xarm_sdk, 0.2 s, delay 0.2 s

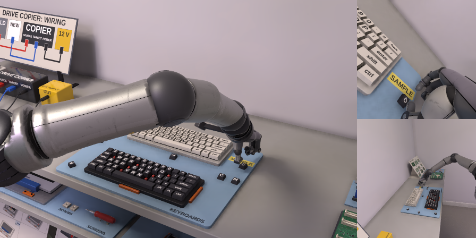R 597 -378 34, 1 0 -100, 99 -14 1, 14, tips 14 21 90, 14 58 91, 5 37 63, -8 34 56. Base. Camera -289 -711 671, 75 45 -48, 50 -87 -2
arm.set_servo_cartesian([596.5, -378.4, 33.6, 179.7, 0.0, 81.8])
arm.set_gripper_position(145)
arm.move_thumb(13.8, 20.9, 90.1)
arm.move_index(14.3, 58.1, 91.4)
arm.move_middle(5.1, 36.6, 62.9)
arm.move_ring(-8.3, 33.9, 56.1)
base.move(0.0, 0.0, 0.0)

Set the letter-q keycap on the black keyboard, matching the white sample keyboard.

arm.set_servo_cartesian([595.6, -378.5, 8.4, 179.7, 0.0, 80.8])
arm.set_gripper_position(143)
arm.move_thumb(13.7, 20.9, 90.0)
arm.move_index(14.4, 58.1, 91.3)
arm.move_middle(5.1, 35.9, 62.4)
arm.move_ring(-8.3, 34.0, 56.1)
base.move(-0.1, 0.1, 0.0)
